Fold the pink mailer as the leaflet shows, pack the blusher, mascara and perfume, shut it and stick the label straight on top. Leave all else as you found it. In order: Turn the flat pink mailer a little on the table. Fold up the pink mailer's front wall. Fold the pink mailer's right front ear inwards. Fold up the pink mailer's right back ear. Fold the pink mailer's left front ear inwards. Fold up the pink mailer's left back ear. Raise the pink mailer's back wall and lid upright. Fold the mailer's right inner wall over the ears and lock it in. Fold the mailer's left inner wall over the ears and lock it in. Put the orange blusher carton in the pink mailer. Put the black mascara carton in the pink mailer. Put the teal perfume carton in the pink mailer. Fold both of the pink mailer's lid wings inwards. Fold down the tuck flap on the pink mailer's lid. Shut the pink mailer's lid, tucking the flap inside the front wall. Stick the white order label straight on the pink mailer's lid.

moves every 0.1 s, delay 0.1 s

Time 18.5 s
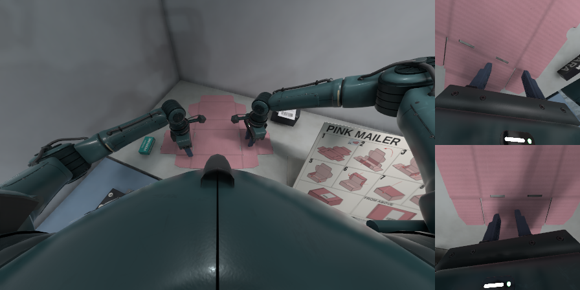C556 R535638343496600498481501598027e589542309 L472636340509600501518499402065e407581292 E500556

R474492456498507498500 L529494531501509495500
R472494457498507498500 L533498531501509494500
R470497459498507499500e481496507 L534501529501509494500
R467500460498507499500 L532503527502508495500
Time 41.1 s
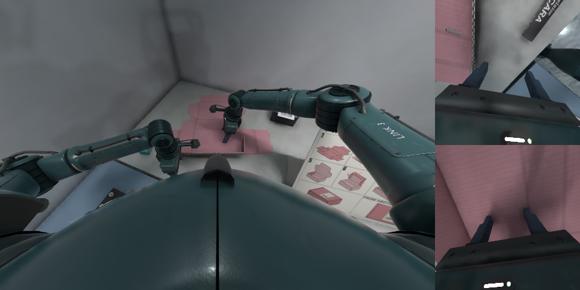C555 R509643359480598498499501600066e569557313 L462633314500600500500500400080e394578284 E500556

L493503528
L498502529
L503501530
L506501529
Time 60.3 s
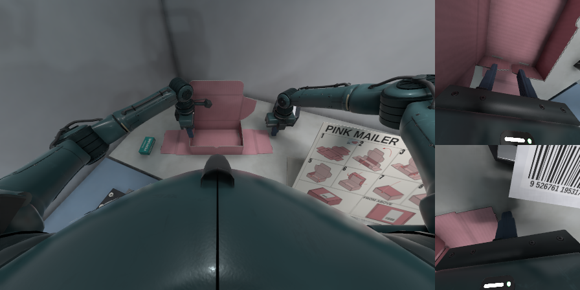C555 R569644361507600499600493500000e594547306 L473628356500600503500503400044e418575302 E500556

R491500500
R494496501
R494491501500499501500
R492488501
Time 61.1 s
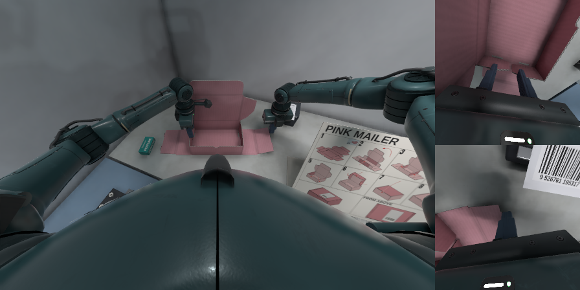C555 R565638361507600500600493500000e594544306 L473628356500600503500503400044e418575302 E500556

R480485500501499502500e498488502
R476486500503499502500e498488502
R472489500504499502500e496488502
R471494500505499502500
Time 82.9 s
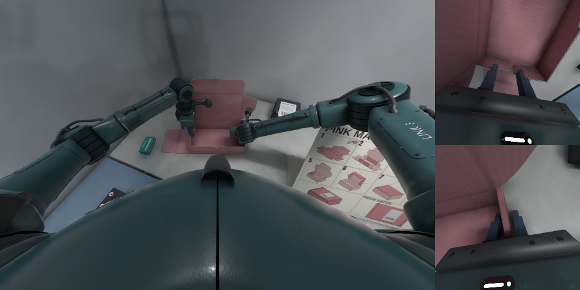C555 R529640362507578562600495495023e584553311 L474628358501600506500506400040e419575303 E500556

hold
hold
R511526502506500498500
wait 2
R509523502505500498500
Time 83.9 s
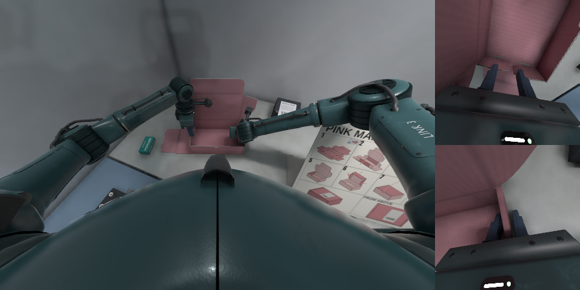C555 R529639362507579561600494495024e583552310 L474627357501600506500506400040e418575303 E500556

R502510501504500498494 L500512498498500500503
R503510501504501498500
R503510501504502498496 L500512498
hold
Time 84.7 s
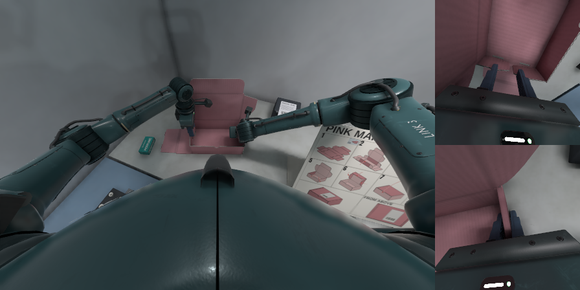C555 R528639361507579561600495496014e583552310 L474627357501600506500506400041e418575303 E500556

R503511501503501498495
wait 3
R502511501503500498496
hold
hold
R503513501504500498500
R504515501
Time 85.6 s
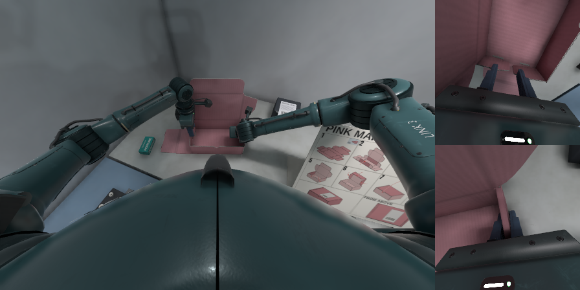C555 R528639361507579561600495495012e583552310 L474627357501600506500506400041e418575303 E500556

R506519502505501498500
R507523502506501498500
R508524502
R509525502505501497500
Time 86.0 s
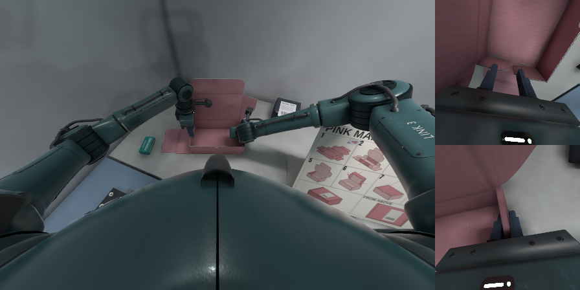C555 R528639362506578562600496495012e584553311 L474628357501600506500506400042e418575303 E500556

hold
hold
hold
hold
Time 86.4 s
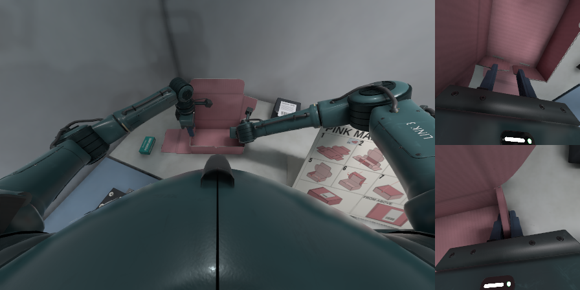C555 R529639362507578562600495495012e584553311 L474628357501600506500506400042e418575303 E500556

hold
R508523502 L500509498
R507521502 L499505498
R506519502 L498498495
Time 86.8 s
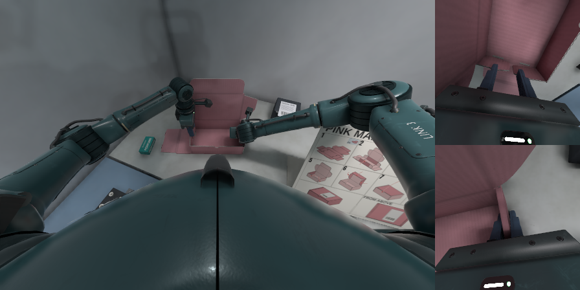C555 R529639362507578562600495495012e584553310 L474627357501600506499506400041e418575303 E500556

R506517502 L496490493498500500460
R506516502 L487487497499500500460
L476489503499499500460
L465496508499494500466
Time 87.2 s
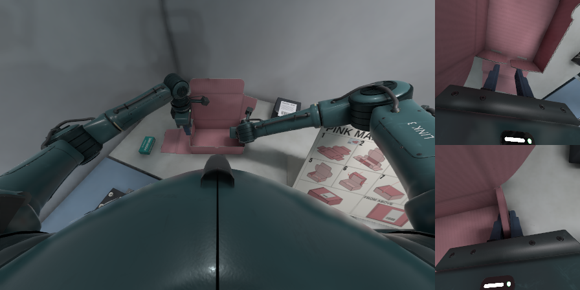C555 R528639362506578562600496496012e584553310 L469623355501600504500504400029e415574302 E500556

L460501512499487500500
L461503513499477500500
L465504511499467501500
L467504510499461501500
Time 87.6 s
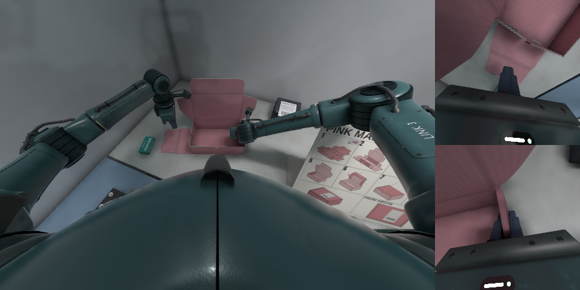C555 R529639362506578562600496496012e584553310 L453622359500600503525503403000e407573299 E500556

L468503509499459501500
L472504508499463501500
L477507506499467501500
L481513506500466501500
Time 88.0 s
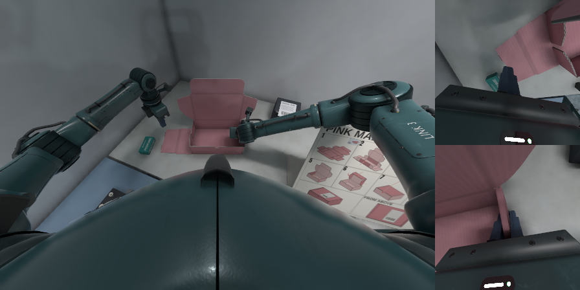C555 R528639362506578562600496496012e584553310 L441624362498600502573503432000e404573296 E500556

L483519506500464502500
L485524505500462502500
L487525505500463502500
L491527503500472501500e505507498
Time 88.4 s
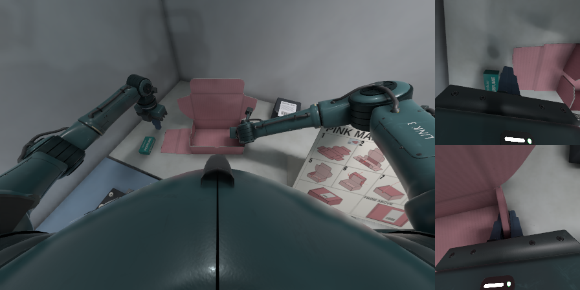C555 R528639362506578562600496496012e584553310 L433631364495600500598505479000e405576295 E500556

L496526503501484501500
L499523502500493501500
L502520501
L502514501
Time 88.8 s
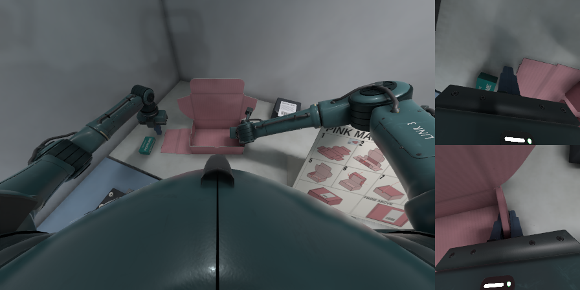C555 R528639362506578562600496496012e584553310 L432641364494600499600506501000e408579294 E500556

L500510502
hold
hold
L502505503500500500500
L505505504
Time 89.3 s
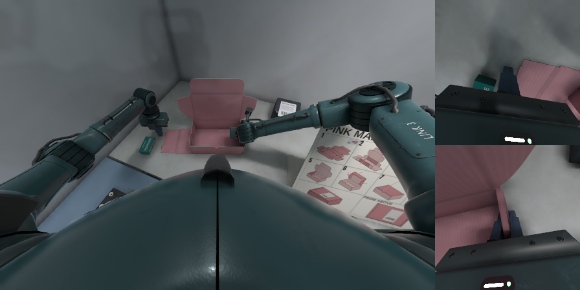C555 R528639362506578562600496496012e584553310 L432643364495600499600505500000e409580295 E500556

L509505505
L512504506
L512502505500501499500
L508499503
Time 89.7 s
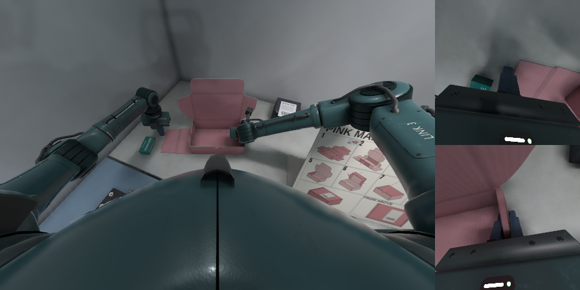C555 R529639362506578562600496496012e584553310 L434643365494600500600506501000e411580296 E500556

L506494502500501499500
L507489502
L509487502500501499500
L511486502
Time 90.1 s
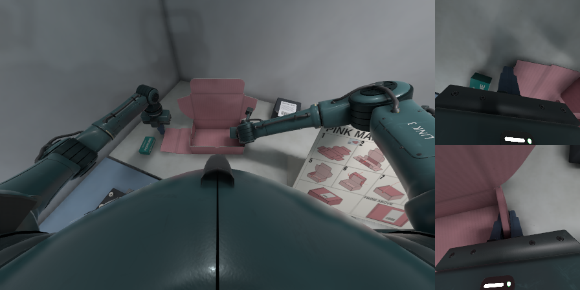C555 R529639362506578562600496496012e584553310 L435640365494600500600506500000e411580296 E500556

L514484502
R505516502 L517483502
L521483502502501498500
L525484502504501498500
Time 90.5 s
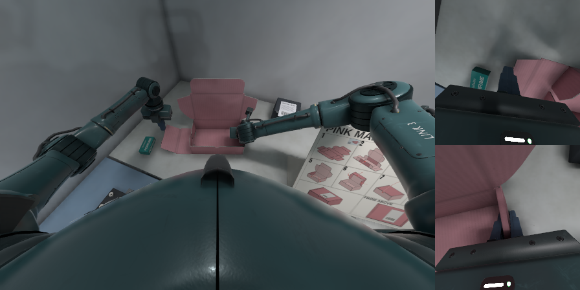C555 R529639362506578562600496495012e584553310 L439632365493600500600507500000e411578297 E500556

L528489501505500498500
L529494502505500499500
L525499501504500499500
L518503502503501499500
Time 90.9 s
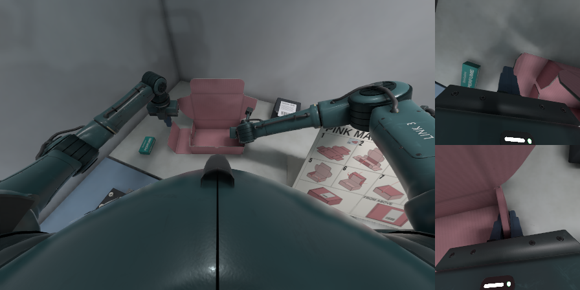C555 R529639362506578562600496495012e584553310 L448626365494600508600506500000e412578298 E500556

L500506502
L483505502
L473507501499500497500
L472511501498500495500
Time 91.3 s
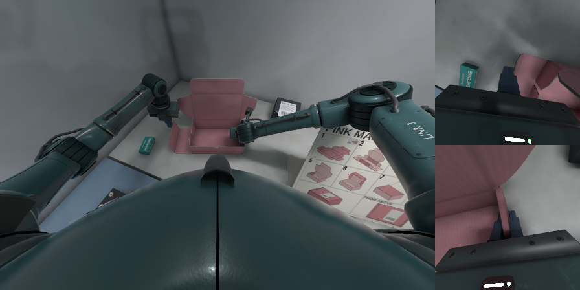C555 R528639362506578562600496495012e584553310 L446628365495599510600505499000e411579296 E500556

L474517501498500492500
L478522502498501491500e487501490
L487526502499501491500
L497527502500500492500
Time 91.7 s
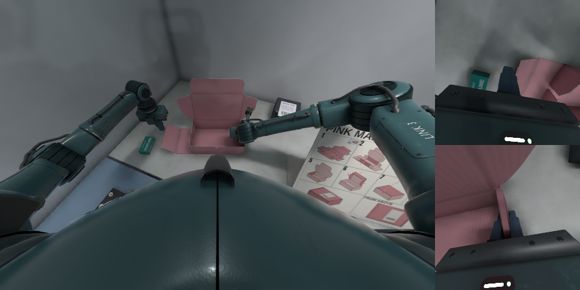C555 R529639362506578562600496495012e584553310 L436635365507600507600494499000e405580292 E500556

L509519501501500494500
L516509502
L520501502501500499500
L519498502
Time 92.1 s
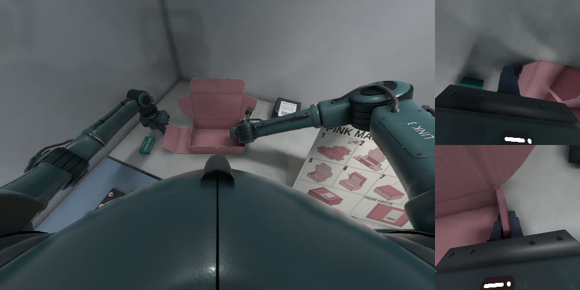C555 R529639362506578562600496495012e584553310 L440641365514599508599486498000e406582291 E500556

L520497501
L521497502
L520496502501500501500
L517494502503500502500
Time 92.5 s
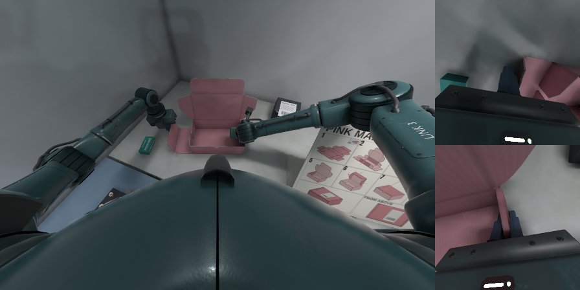C555 R529639362506578562600495495012e584553310 L448639365514599509599486498000e409583292 E500556

L513490501506500504500
L509486501508499506500
L508484501509499507500
L509484502509499506500
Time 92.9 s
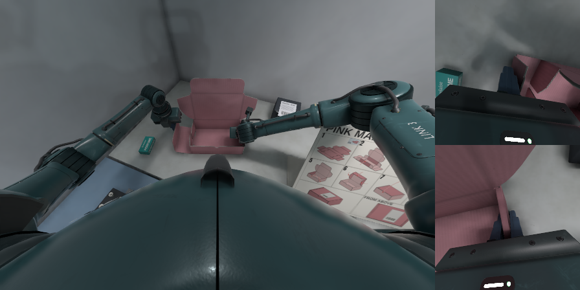C555 R529639362506578562600496496012e584553310 L453633365507598519600493498000e409584292 E500556

L511485502508499505500
L513486502507499504500
L515488502506499503500
L517490502506499502500
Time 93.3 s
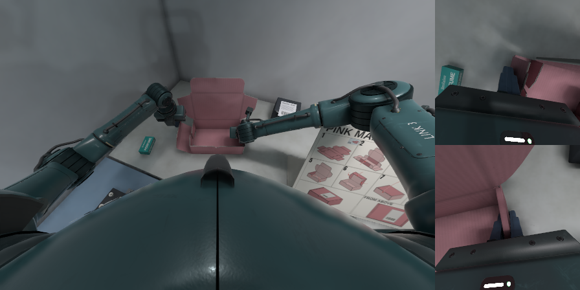C555 R529639362506578562600495496012e584553310 L457626365500595531600501499000e409584291 E500556

L518493503505499502500
L519495503505500501500
L520498503504501499500
L521500503504502496500
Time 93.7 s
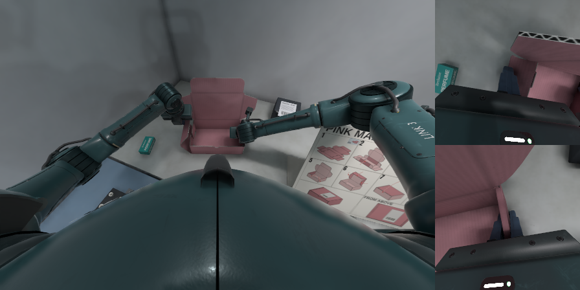C555 R529639362506578562600495495012e584553310 L464622365497592539600503500000e412584293 E500556

L519503503504502494500
L516505503503503493514
L510507504503504492500e494503494
L504508504503504491524
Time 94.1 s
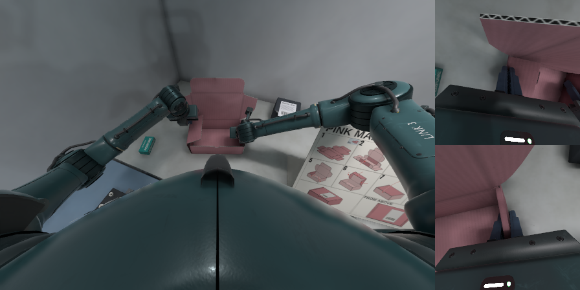C555 R529639362506578562600496495012e584553310 L472621365507590543600494496008e413586292 E500556

L499509504503504491500
L501510504503504493519
L503513503503502498500
L507516502502499502500
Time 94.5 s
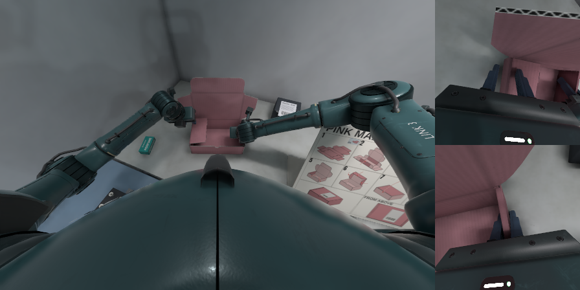C555 R529639362506578562600495495012e584553310 L472623366519586547598484491039e409587288 E500556

L507515501501497505500
L506512501500496507491
L505508501500497507500
L505505501500497506490
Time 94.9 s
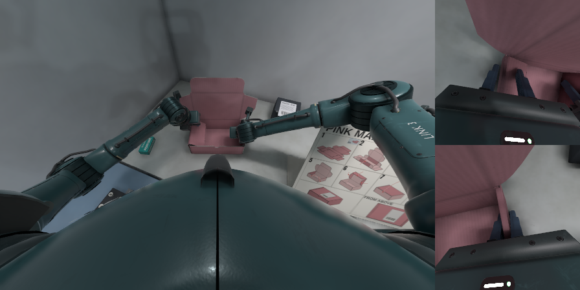C555 R528639362506578562600495495012e584553310 L475626365511586551599490494033e412589288 E500556

L504504501500497505500
L504504501499498504500
L501504501499499503500
hold
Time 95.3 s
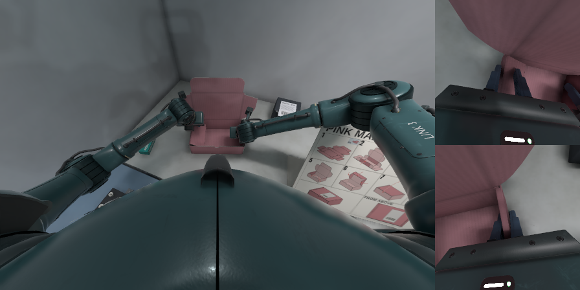C555 R529639362506578562600495495012e584553310 L476626365504586552600497497028e416590290 E500556

hold
L502508501501499502500
L503514501502498504504
L503520500503497505500
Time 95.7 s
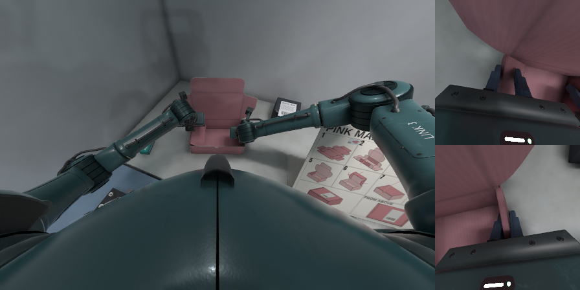C555 R529639362506578562600495495012e584553310 L476627365501584554600499499029e416590290 E500556

L503523500504497504500
L501523500504498503500
L502523500504500501494
L502520500503500500495
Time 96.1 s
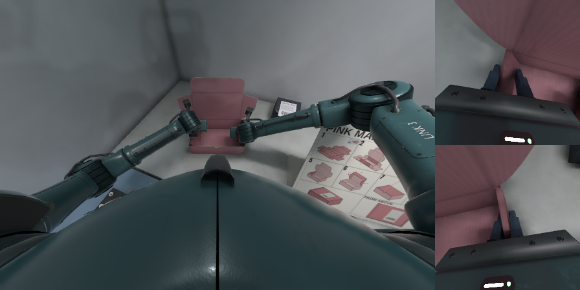C555 R529639362506578562600495495012e584553310 L476633365495580559600505502034e419592288 E500556

L502515500501500499490
L502510501500500500500
L500508501500500500490
L500507501500499501500
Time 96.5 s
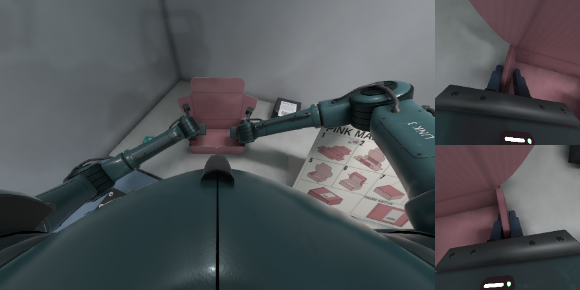C555 R529639362506578563600495495012e584553310 L475636365495579562600504502023e418594286 E500556

L499508501499498502494
L499509501
L499511501499498502500
L499512501
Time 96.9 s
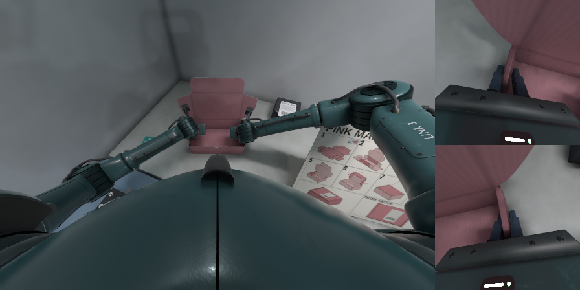C555 R529639362506578563600495495012e584553310 L475637365495579562600504502020e418594286 E500556

L499513501499498502492
L499512501
L499512501500499502491
hold
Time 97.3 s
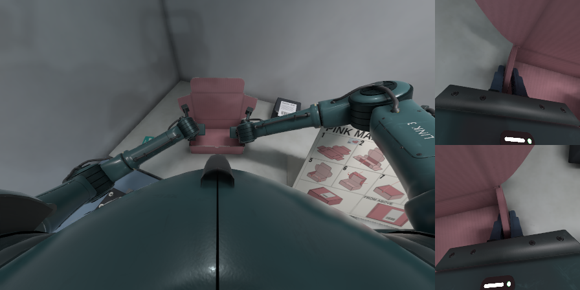C555 R529639362506578563600495495012e584553310 L474637365495579561600504503016e418594286 E500556

L499512501
hold
L499511501500497503495
hold
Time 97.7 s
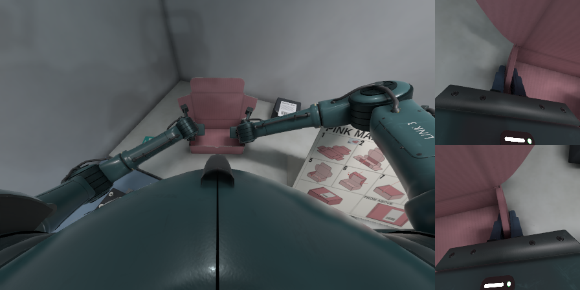C555 R529639362506578563600495495012e584553310 L474637365496579561600504502014e417594286 E500556

L499511501
hold
hold
hold
